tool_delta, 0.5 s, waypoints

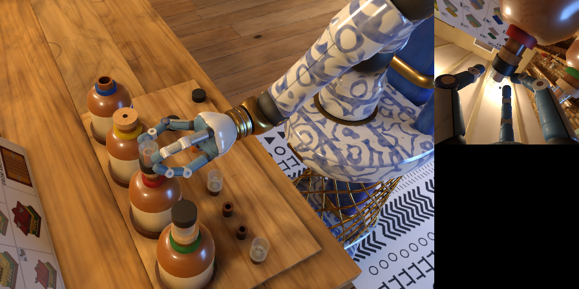R -77 518 401, -85 0 -53, 53 -1 -85, 39, tips 0 -51 147, 14 8 147, -14 8 147. Base. Camera 744, 4 76 64, 100 -5 0

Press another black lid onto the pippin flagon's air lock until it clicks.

R500500500500500500485t500516500i497498500m504498500
